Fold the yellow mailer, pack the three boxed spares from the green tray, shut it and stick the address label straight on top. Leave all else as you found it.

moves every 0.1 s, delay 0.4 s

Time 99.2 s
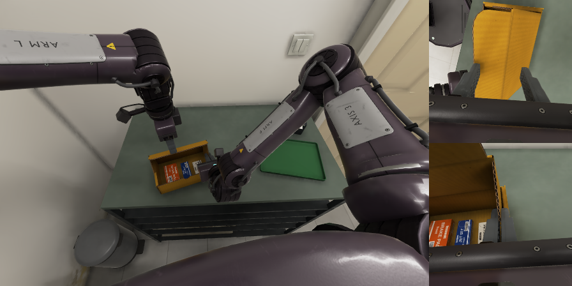C552 R494643346472546584595503530002e557548327 L466613334500600500466500594060e418519282 E484552

L497521507e506510507
L497519509
L496518509
L496519509
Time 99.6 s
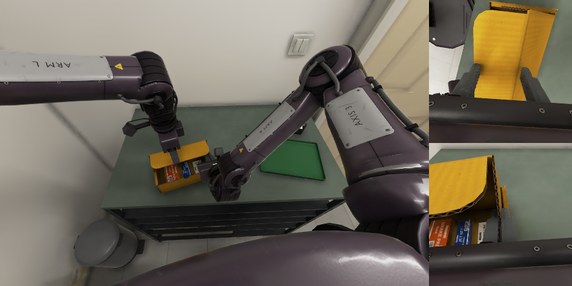C552 R494643346473547584595502530002e558549327 L467623333501600499466501594057e418524284 E484552

L495519508
L495518507
L497512504
L498508501500500500497
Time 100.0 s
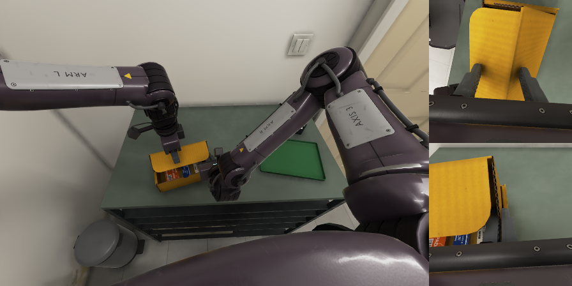C552 R494644346473548584596502529002e559550327 L466628336500600500466500594057e419526286 E484552

hold
L499503497500500500508
hold
L499503497
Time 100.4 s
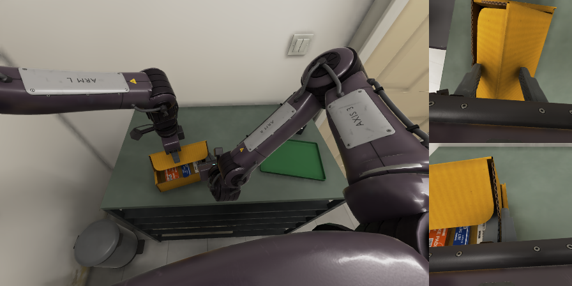C552 R494644346473548584596502529002e559550326 L465633339500600500466500594057e421530288 E484552

hold
hold
hold
R500499499500500500500
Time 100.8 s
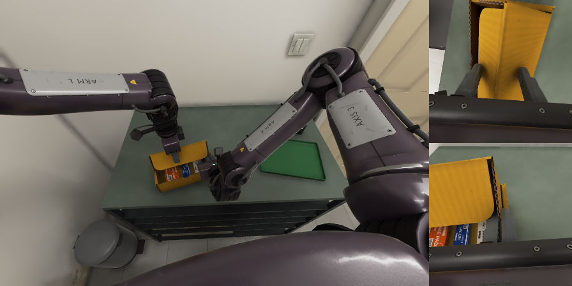C552 R494644346473548584596502529002e560550326 L465633339500600501466499594056e420530287 E484552

hold
hold
hold
R499499498500500500510 L499501497500500500510
R500498496499500500509 L498500497500500500503
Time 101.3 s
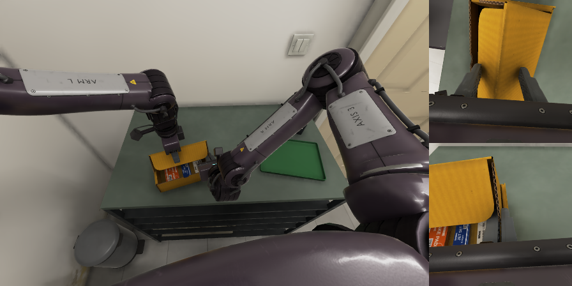C552 R494644346473548583596502529002e560550326 L465633339500600501466499594056e420530288 E484552

R505496485494499498500 L499500498
R512493475489498495500
R525491484485499494500
R537492501484500495516e559489480 L500501498501500501500
R543495511486502501500e561475470 L501506495507500503500
